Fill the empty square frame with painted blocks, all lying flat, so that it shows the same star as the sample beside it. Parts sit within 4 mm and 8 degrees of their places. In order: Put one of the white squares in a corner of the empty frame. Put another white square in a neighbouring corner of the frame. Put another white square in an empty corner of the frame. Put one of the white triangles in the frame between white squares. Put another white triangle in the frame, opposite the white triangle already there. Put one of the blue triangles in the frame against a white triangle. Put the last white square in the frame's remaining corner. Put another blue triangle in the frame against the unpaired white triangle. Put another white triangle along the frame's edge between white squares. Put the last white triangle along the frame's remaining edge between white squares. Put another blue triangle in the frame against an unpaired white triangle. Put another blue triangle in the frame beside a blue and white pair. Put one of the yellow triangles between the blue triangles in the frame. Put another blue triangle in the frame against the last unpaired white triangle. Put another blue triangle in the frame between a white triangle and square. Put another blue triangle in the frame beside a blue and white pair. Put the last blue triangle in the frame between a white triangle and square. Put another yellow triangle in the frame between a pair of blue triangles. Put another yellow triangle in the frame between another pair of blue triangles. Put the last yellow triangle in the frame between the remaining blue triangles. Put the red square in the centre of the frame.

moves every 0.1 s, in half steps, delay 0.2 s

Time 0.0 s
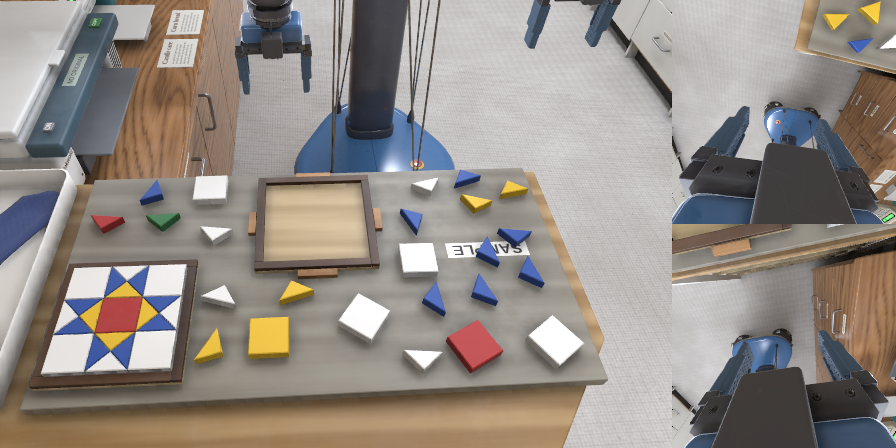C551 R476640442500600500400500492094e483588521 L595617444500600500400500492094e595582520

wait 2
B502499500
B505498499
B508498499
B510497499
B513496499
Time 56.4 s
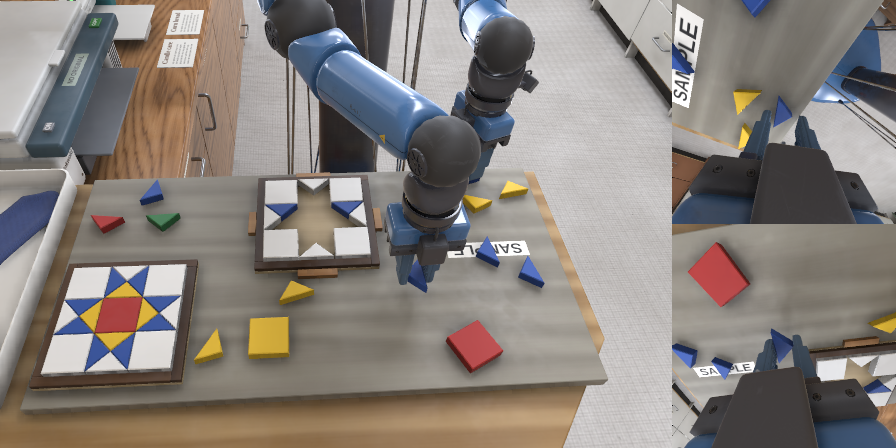C551 R528652352500600499401500488025e488599421 L559655409500600500462500593037e570616486

R412502552500504502500
R424506547500504502500
R439508538500504502500
R457508526
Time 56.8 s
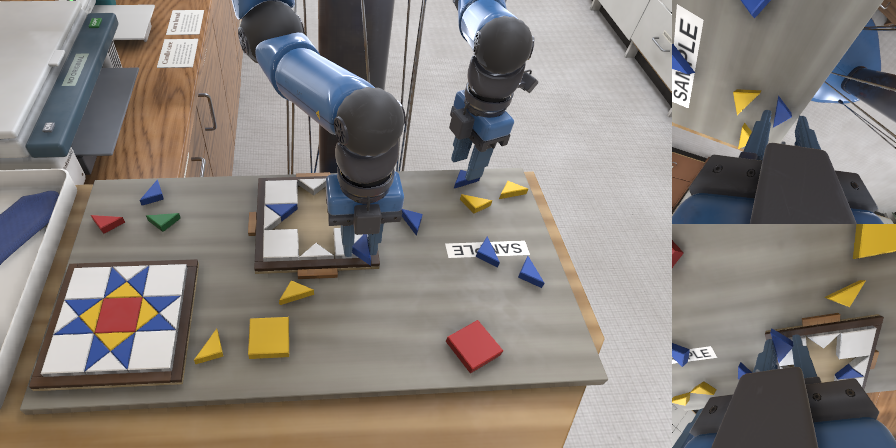C551 R509652364501600500400501492025e476609435 L559655409500600500462500593037e570616486

R474506516
R487502508
hold
R500500500
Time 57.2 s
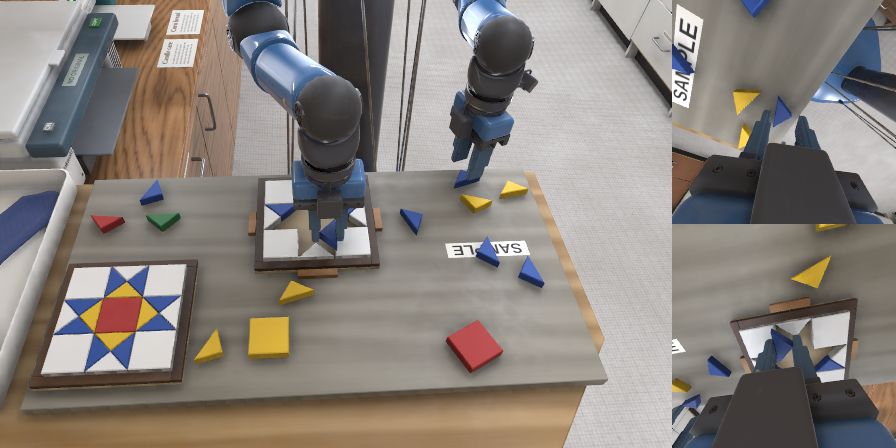C551 R499653370500600500400500493025e470613442 L559655409500600500462500593037e570616486

hold
hold
R500506500 L500506500
R500512498 L500514500
R500516498 L500520500
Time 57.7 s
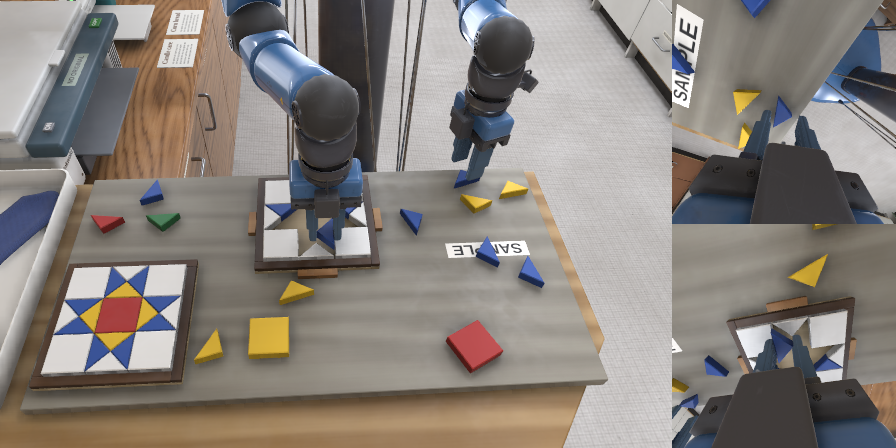C551 R499653370500600500400500493025e470613443 L559655409500600500462500593037e570616486

R500518500 L500520500
R500514500 L500516500
R502506500 L500510500
R502502500
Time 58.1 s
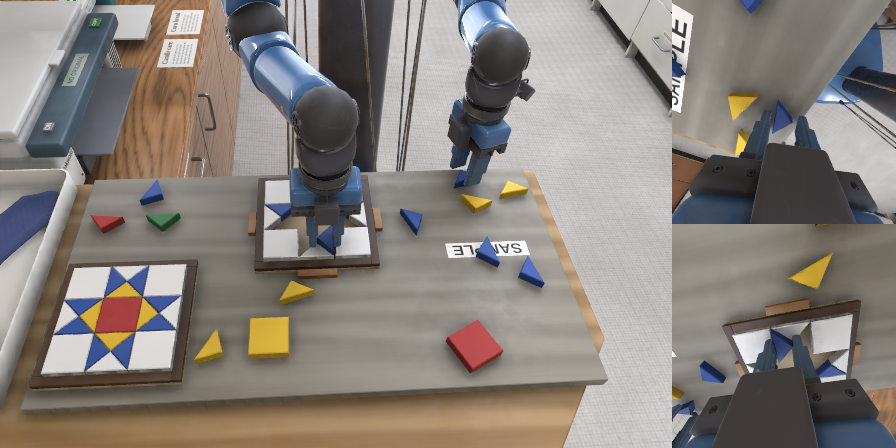C551 R499657370500600500400500493025e470613443 L559660409500600500462500593037e570616487

L500500500
hold
R500500500500502500510 L500500500500500500486
R500500500500502500506
hold
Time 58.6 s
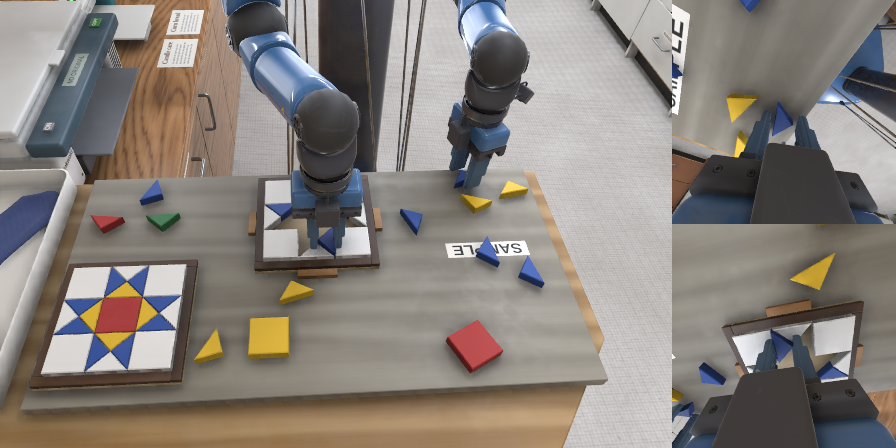C551 R499658370500600500400500494025e470613443 L559661409500600500462500593037e570616487

hold
hold
hold
hold
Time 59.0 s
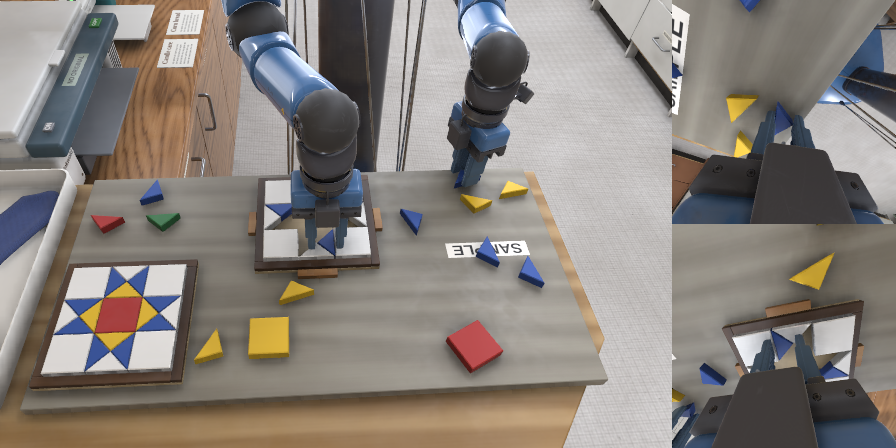C551 R499658370500600500400500494031e470613443 L559661409500600500462500593026e570616487

hold
R500490500 L500482500
R498482498 L498464498
R490480489500504500500 L487462492500502500500
R478482475500508500505 L470468484500506500500
R457488449502516500500 L441478466500510500500
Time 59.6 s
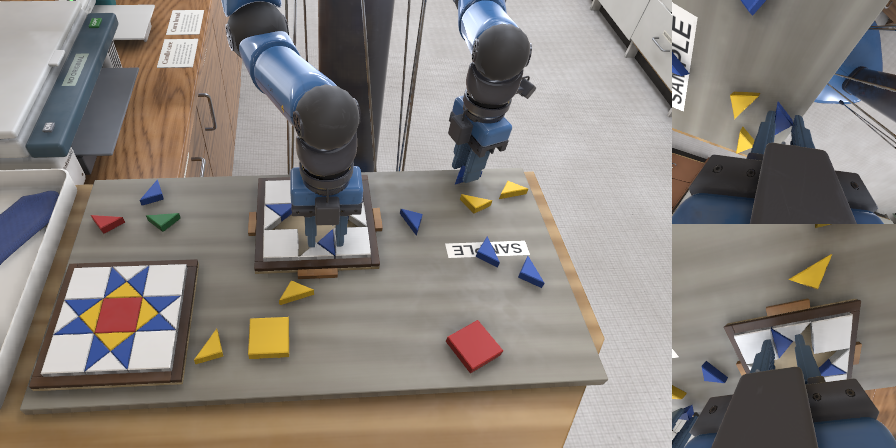C551 R499656370500600500400500494031e470613443 L559657409500600500462500593026e570616486

R438494426500526500500 L415488451500516500500
R425498409500532500500 L395494441500520500500
R420500402500532500500 L387498436500520502500
R418500400500532500500 L384500435500520502500
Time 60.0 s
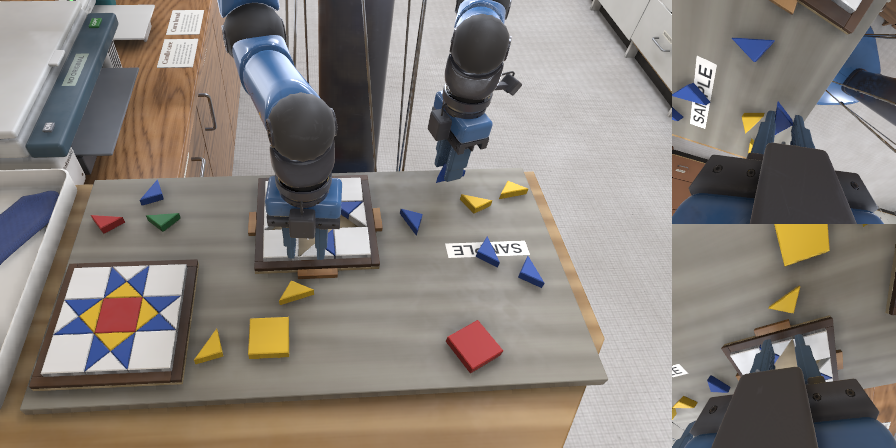C551 R490653360500600500400500507031e469610435 L547652402500600499469501595026e569618475

R419500404498534500500 L389500438500520502500
R428504415498530500500 L402502447500518500500
R442508431498524500500 L419506454500516500500
R459508453498516500500 L443506467500512502500
